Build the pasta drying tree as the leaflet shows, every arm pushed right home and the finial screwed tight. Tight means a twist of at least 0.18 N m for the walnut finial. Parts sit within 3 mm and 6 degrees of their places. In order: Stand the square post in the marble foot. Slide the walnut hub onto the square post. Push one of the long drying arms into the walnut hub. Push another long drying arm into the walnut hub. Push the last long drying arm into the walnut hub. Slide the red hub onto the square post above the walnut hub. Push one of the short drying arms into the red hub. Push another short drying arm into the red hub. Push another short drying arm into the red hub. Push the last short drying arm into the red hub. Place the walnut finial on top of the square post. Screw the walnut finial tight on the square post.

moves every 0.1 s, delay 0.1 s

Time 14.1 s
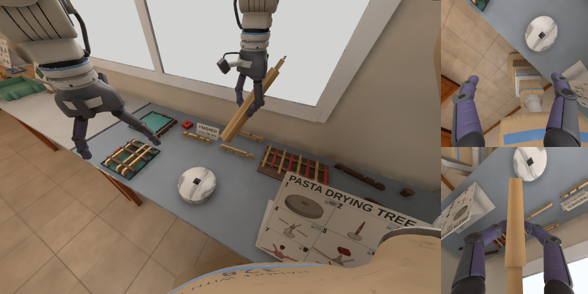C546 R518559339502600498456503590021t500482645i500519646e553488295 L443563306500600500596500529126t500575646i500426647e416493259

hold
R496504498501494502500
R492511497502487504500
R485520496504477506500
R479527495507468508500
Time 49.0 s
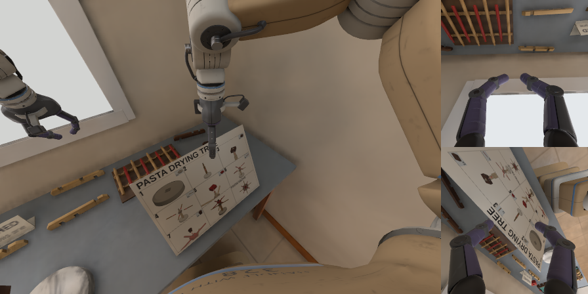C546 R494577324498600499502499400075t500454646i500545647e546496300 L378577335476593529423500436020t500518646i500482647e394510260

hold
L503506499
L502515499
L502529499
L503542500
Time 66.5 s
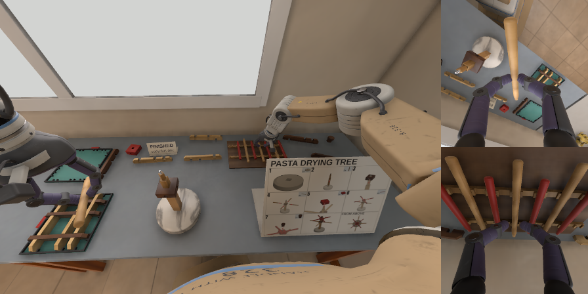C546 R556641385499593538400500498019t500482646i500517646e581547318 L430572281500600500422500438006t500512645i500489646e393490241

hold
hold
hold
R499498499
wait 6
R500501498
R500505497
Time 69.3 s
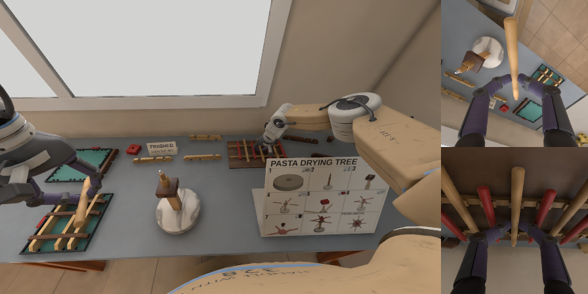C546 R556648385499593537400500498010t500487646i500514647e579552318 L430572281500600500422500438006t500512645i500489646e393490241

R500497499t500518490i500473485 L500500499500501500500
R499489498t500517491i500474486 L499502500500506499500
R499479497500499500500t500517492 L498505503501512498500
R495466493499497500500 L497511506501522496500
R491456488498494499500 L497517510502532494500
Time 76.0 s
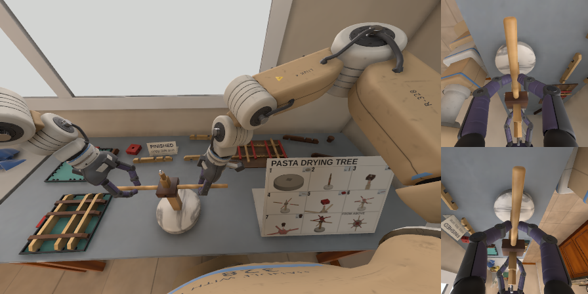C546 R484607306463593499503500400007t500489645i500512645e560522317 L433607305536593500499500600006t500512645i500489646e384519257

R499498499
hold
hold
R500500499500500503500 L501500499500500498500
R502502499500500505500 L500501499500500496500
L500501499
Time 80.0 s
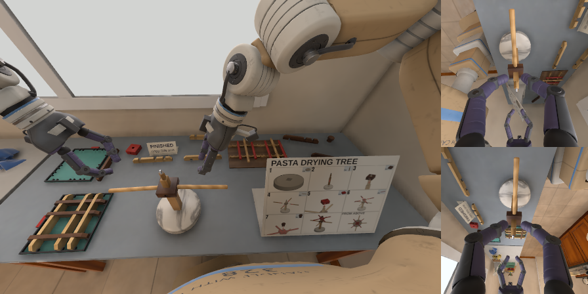C546 R487577306459591499503500400022t500481646i500519647e570505311 L430577304540592500499500600022t500520646i500482646e385504249

L501498499 B501492482
B502487470
B503482458
B503477447
B504473438
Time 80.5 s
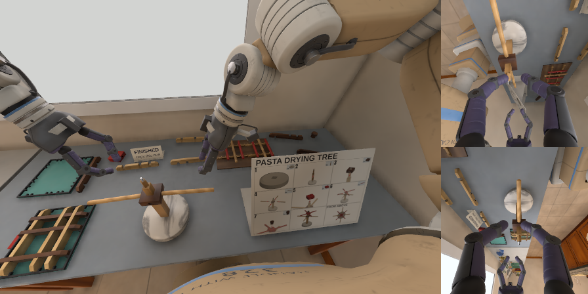C546 R488577306459591499503500400022t500481646i500519647e568506312 L430577305540592500499500600022t500520646i500482646e384504246

B504469431
B504466424
B504466423
B504465421
B504466423
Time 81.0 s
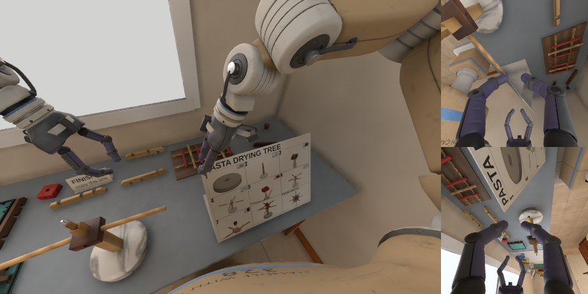C546 R488577306459591499502500400022t500481646i500519647e566505311 L430577304540592500499500600022t500520646i500482646e383504244

B504468427
B504470432
B504474440
B503477448
B502482460
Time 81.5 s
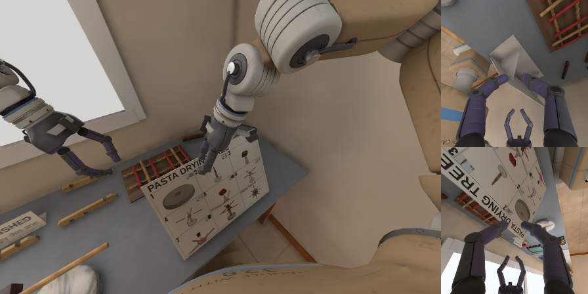C546 R487577306459591499503500400022t500481646i500519647e567505311 L430576304539592500499500600022t500520646i500482646e383504246

B502488471
L499499498501500499500 B501493484
hold
hold
hold
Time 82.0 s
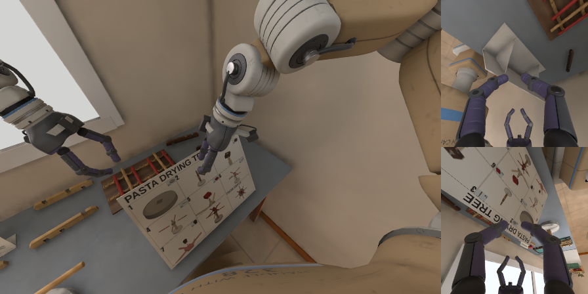C546 R487577306459591499503500400022t500481646i500519647e570505310 L430576304540592501499500600022t500520646i500482646e384504248

hold
L501499499
hold
hold
L498504502499494502500
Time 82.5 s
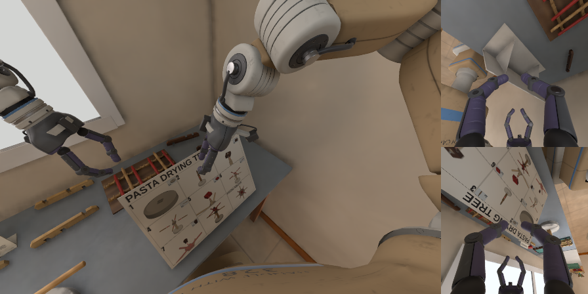C546 R487577306459591499503500400022t500481646i500519647e570505311 L430577304540592501499500600022t500520646i500482646e384505249

L494512505497487503500t500496498i500506498
L488522510495477506500t500499500i500500501
L483530515493469508500t500495499i500508498
L482535517493463509500t500490497i500514495
L480539519495459509500t500501501i500498501
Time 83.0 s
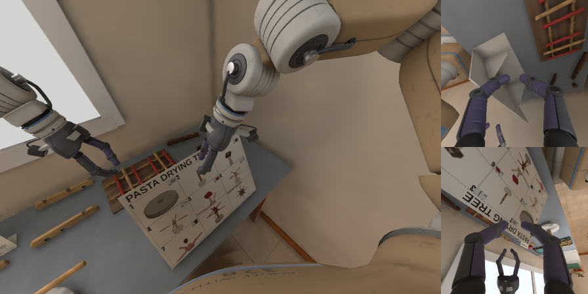C546 R487577306459591499503500400022t500481646i500519647e570505311 L424588310530595506462506592013t500516645i500486645e385509252

L480538519497459508500t500505502
L480538519498459508500i500490503
L479539519500459507500
L479539519502458506500e509525517
L480538519504458506500
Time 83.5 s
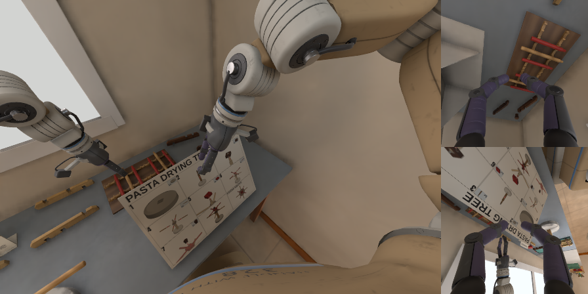C546 R487577306459591499502500400022t500481646i500519647e570505310 L412609321509598515409502541020t500518646i500482646e387521261

L479539520506457505500
L479540520507458504500
L480539519509459503500
L481537518511461503500
L482534517511464503500
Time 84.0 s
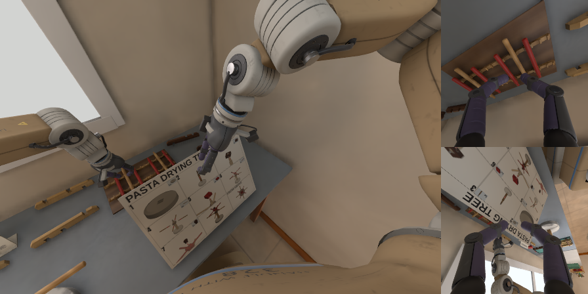C546 R488577306459591499502500400022t500481646i500519647e570505310 L400631332487596524406496467020t500519646i500482646e393537268

L486526513509472502500
L492515508507482501500
L497507503505491501500
L499501500
hold
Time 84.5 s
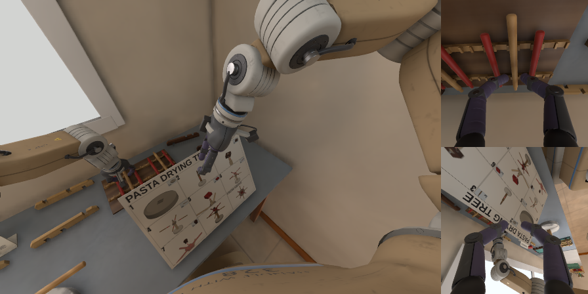C546 R488577306459591499503500400022t500481646i500519647e570505310 L394641337475593528424500434020t500519646i500482646e399550271

L500498499500500500500
hold
hold
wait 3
L501502498
L501505498
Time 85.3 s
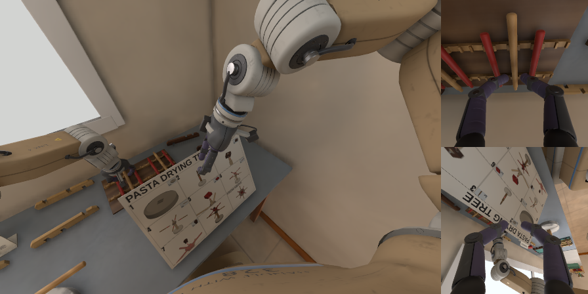C546 R488577306459591499503500400022t500481646i500519647e570505310 L394641338475593528424500434020t500519646i500482646e399550271

L501510498
L501513498
L501512498
L501508498
hold
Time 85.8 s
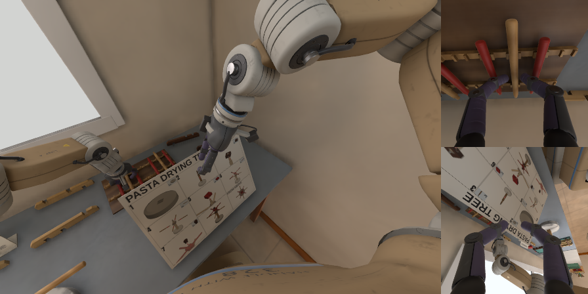C546 R488577306459591499503500400022t500481646i500519647e570505310 L394647338475593528424500434020t500519646i500482646e401554272

hold
hold
hold
Rt500501499i500498499 Lt500494500i500504500
Rt500501500i500499500
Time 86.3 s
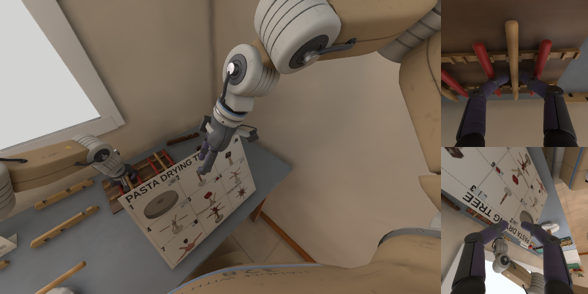C546 R488577306459591499503500400022t500481646i500519647e570505310 L394648337475593528424500434020t500519646i500482646e401555272

Lt500494500i500505500
Lt500494500i500505500
Lt500499499i500505500
Lt500495498i500506498
Lt500488494i500516492
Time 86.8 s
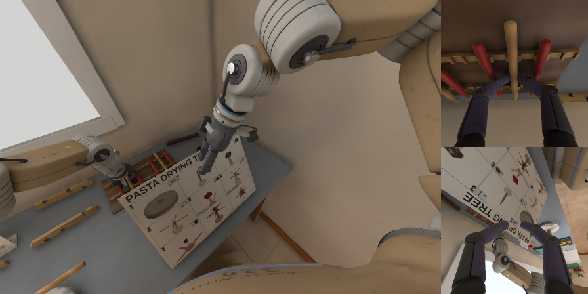C546 R488577306459591499503500400020t500482646i500518647e570505310 L394648337475593528424500434010t500512647i500486647e401555272

Lt500481490i500525486
R502499500500501500500 L501497499t500480490i500526486
R508498505500504499500 L501489499i500526486
R516498512499509498500 L501479498e497485501
R528497522498516497500 L503464493499500500500e492474500
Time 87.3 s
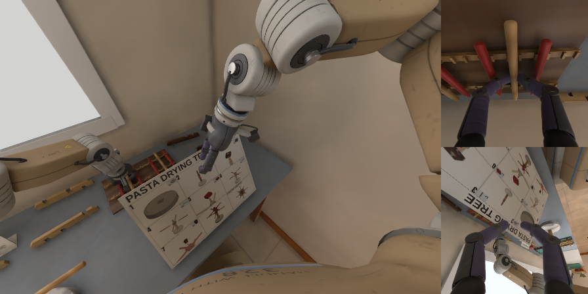C546 R489577307460592500500500400020t500482646i500518647e571505310 L395647338475593529424500435006t500511646i500488646e401554272

R539496532497522495500 L507451488498500499500e487467496
R545495538498526495500e513500496 L511445481497500497500e485464493
R547495539498528495500e524499494 L515445475496500496500
R548495540499528496500e524499493 L517445472495500496500e491463491
R549496540500528496500e520496490 L518446471495500497500e498456491
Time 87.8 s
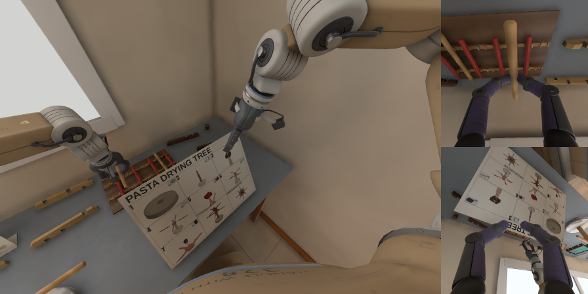C546 R509576324469595510461497408020t500482646i500518647e584505308 L399623331479594526424501435006t500511645i500488646e392536268

R548495540501528497500e515492489 L519446471495500496500e505448489
R548495541501529498500e512492489 L518446470494499496500e508445485
R548495541502529498500e510496493 L518445469494499496500e511447482
R547495540503529498500e507501498 L518446470494500496500e511455480
R548495541504529499500e506504500 L519446470494500495500e512458477
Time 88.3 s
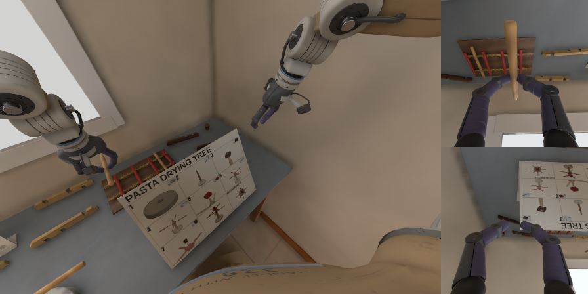C546 R534574346481596522421499439020t500482646i500518647e593503303 L408595316484597519424500435006t500511645i500488646e392510259

R546496540505528500500e503504501 L519451469494500495500e513462477
R545495540505528500500 L522460464493500495500e510468477
R542495536505526501500 L525472459493500494500e504480480
R533496528505520501500 L528484455492500494500
R521497518504513500500 L528493455492500494500
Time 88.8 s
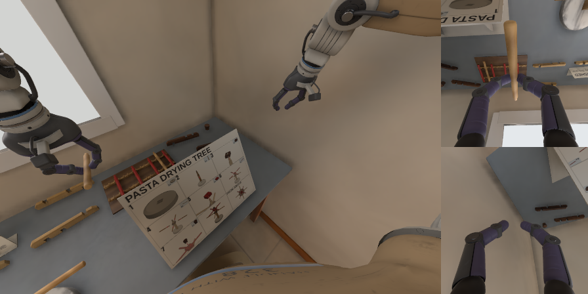C546 R559572368495594534401500485020t500482646i500518647e596505302 L420573298492599510424500435006t500511645i500488646e395491246

R509497509 L521498464493500495500
R502498502502502499500 L514499475495500496500
L508499486497500497500
R499498498
R499498498500500500500
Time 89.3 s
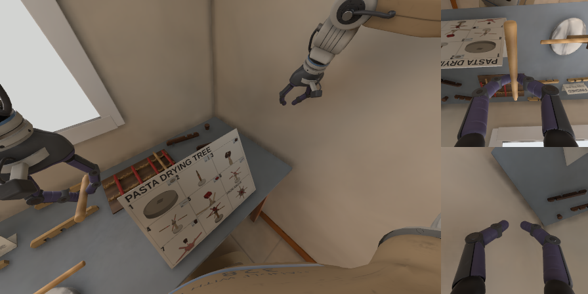C546 R565572373499593537400500497020t500482646i500518647e596506303 L430571282499600501424500435006t500511645i500488646e392491242

hold
hold
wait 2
R499498498 L499499498
R498498498
hold
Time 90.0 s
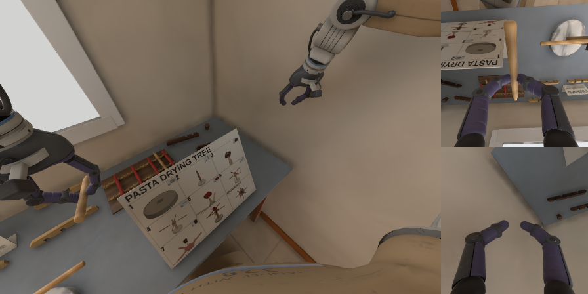C546 R565572373499593537400500497020t500482646i500518647e596506303 L430571282500600500424500435006t500511645i500488646e392491242

hold
hold
B500501503
B499505511
B498510523
L497500498 B496515536
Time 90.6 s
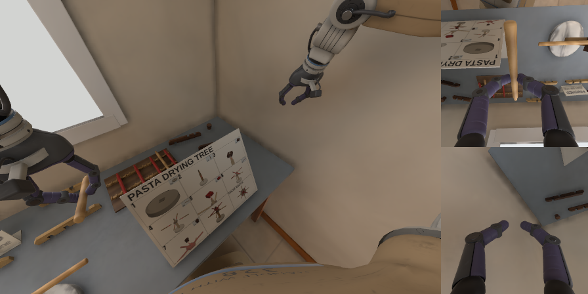C546 R565572373499593537400500497020t500482646i500518647e596506302 L429571282500600500424499435006t500511645i500488646e392491242

B494520548
B493524557
B493528565
B492531572
B491532576
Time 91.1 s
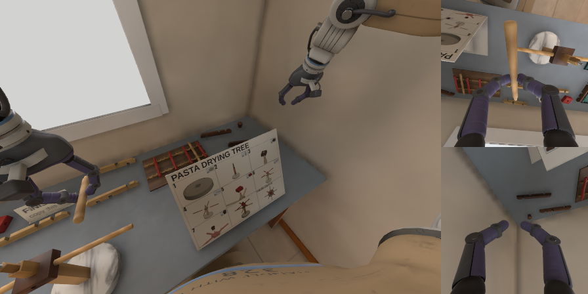C546 R565572373499593537400500497020t500482646i500518647e599506301 L429571282500600500424500435006t500511645i500488646e394491245

Lt500482491i500527485 B491532577
B490533579
B491532575
B492530570
B493526562
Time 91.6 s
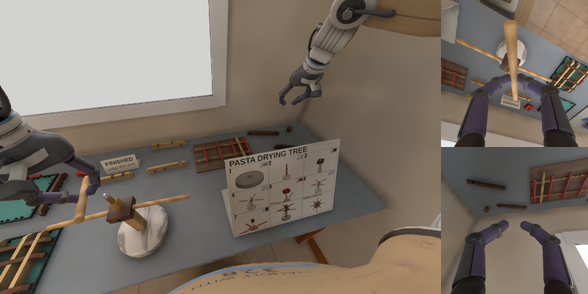C546 R565571373499593537400500497020t500482646i500518647e600506301 L430571282500600500424500435006t500511646i500488646e394491245

B493523554
B495519544
B497514533
B498508519
hold
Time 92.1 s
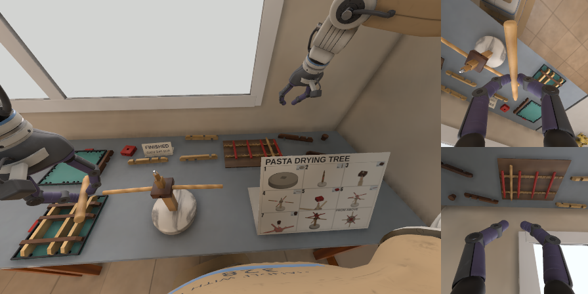C546 R565571373499593537400500497020t500482646i500518647e598506303 L430571282500600500424500435006t500511646i500488646e393491243

hold
hold
hold
hold
R500506500
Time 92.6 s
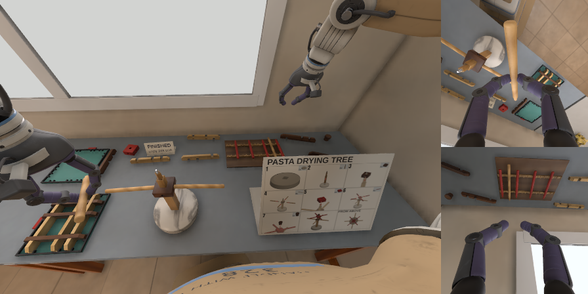C546 R565572373499593537400500497020t500482646i500518647e596506303 L430571282500600500424500435006t500511646i500488646e392491242

R501517502
R504533505
R505546508
R506554509
R505556510
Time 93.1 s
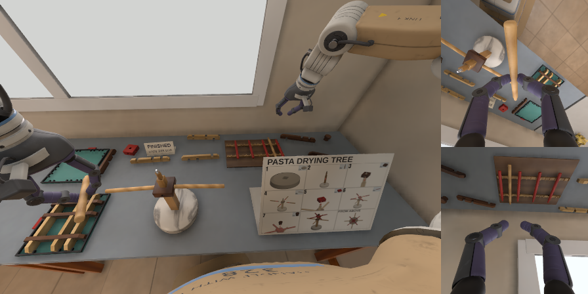C546 R567588376499593537400500497020t500482646i500518647e597513306 L430571282500600500424500435006t500511646i500488646e392491242

R506557510
R506557510
R506557510e495540511
R506557510501499500500e493543510
R506556509e488539509
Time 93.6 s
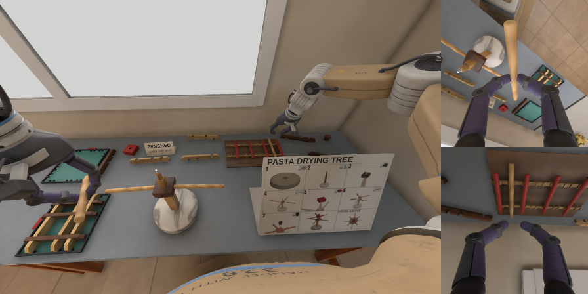C546 R570619383499593537400500497020t500482646i500518647e596530313 L430571282500600500424500435006t500511646i500488646e392491242

R505551508e485534507
R503538506e486528505
R502524504e489519502
R501510501
R500502499
